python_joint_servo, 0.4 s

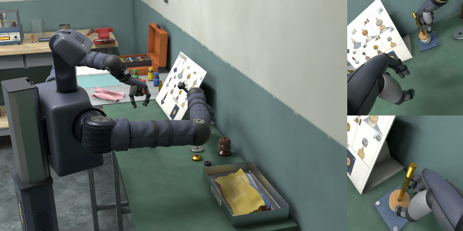R joints 82 17 -82 79 64 -54 62, 639 70 71, -9 40 -91, 98 21 0, 24, tips 15 20 124, 15 72 125, 6 45 63, -10 43 56, -22 42 51. L joints 118 64 -98 138 76 -80 77, 423 198 163, 0 -5 -100, -100 0 0, 33, tips 16 -22 125, 24 -71 126, 6 -71 126, -10 -40 66, -22 -39 59. Torso joints 615. Base. Camera -378 -1454 843, 47 80 -37, 86 -51 -2
right.servo_j([1.431, 0.300, -1.428, 1.379, 1.122, -0.945, 1.084])
right.gripper.move(0.024)
right.move_thumb(0.015, 0.020, 0.124)
right.move_index(0.015, 0.072, 0.125)
right.move_middle(0.006, 0.045, 0.063)
right.move_ring(-0.010, 0.043, 0.056)
right.move_little(-0.022, 0.042, 0.051)
left.servo_j([2.051, 1.123, -1.709, 2.416, 1.320, -1.402, 1.346])
left.gripper.move(0.033)
left.move_thumb(0.016, -0.022, 0.125)
left.move_index(0.024, -0.071, 0.126)
left.move_middle(0.006, -0.071, 0.126)
left.move_ring(-0.010, -0.040, 0.066)
left.move_little(-0.022, -0.039, 0.059)
torso.move(0.615)
base.move(0.000, 0.000, 0.000)

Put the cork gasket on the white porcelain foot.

right.servo_j([1.431, 0.301, -1.428, 1.380, 1.121, -0.945, 1.085])
right.gripper.move(0.032)
right.move_thumb(0.015, 0.013, 0.124)
right.move_index(0.015, 0.079, 0.125)
right.move_middle(0.006, 0.045, 0.064)
right.move_ring(-0.010, 0.043, 0.057)
right.move_little(-0.021, 0.042, 0.051)
left.gripper.move(0.034)
left.move_thumb(0.015, -0.022, 0.125)
left.move_little(-0.021, -0.039, 0.059)
